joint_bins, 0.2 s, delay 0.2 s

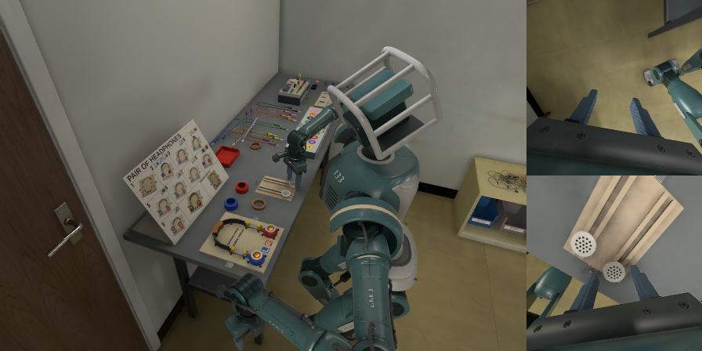R joints 60 84 -78 139 -106 80 17, 279 -300 35, 1 0 -100, 63 -78 0, 54. L joints 73 96 -83 127 84 -80 -4, 304 400 66, 1 1 -100, -59 -81 -1, 57. Torso joints 345. Base. Camera 177 812 950, 16 -76 -62, -98 -20 0

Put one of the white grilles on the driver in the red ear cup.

128 128 128 128 128 128 129 78 128 128 128 128 128 128 128 132 128 128 128 128
